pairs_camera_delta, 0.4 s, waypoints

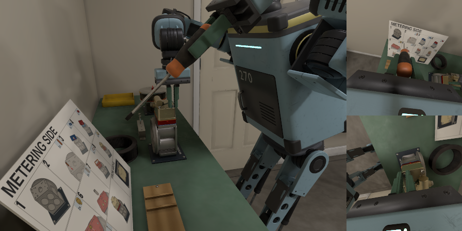R -1 -40 758, 2 93 37, -98 10 -18, 10. L 35 -113 370, -70 71 10, -21 -33 92, 29. Base. Camera 1276, -3 -94 -35

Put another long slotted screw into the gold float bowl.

R: position x=+0 y=-2 z=-1 rotation rx=+0.1 ry=+0.0 rz=-0.1 grip=+15 | L: position x=+0 y=+0 z=+0 rotation rx=+0.0 ry=+0.0 rz=+0.1 grip=-18 | base forward=+0 left=+0 turn_left=+0.0
